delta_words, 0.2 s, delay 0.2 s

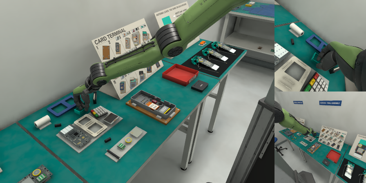R -233 602 742, 1 100 0, -84 1 54, 9, tips 15 35 125, 24 59 125, 6 58 125, -10 40 67. Base. Camera 1443, 0 57 82, 100 0 0

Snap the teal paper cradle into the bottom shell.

R right 0 tipaway 0 open 1t500500500i500500500m500500500r500500500 B500500500
